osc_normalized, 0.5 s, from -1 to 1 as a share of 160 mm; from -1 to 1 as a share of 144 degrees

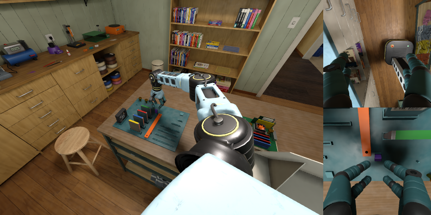R 477 -560 84, 0 0 -100, 98 19 0, 25, tips 19 -21 131, 19 21 131, -19 21 131, -19 -21 131. L 297 356 232, 1 0 -100, 0 -100 0, 112, tips 19 66 131, 19 -66 131, -19 -66 131, -19 66 131. Base. Head -55 44. Camera 97 -69 660, 41 -59 -70, -82 -57 0

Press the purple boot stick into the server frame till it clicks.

[0.008, 0.002, -0.003, 0.000, 0.000, 0.000, 0.55, 0.000, 0.000, 0.000, 0.000, 0.000, 0.000, 0.000, 0.000, 0.000, 0.000, 0.000, 0.000, 0.010, 0.003, -0.004, 0.000, 0.000, 0.000, -1.00, 0.000, 0.000, 0.000, 0.000, 0.000, 0.000, 0.000, 0.000, 0.000, 0.000, 0.000, 0.000, 0.000, 0.000, 0.000, 0.000, 0.000]
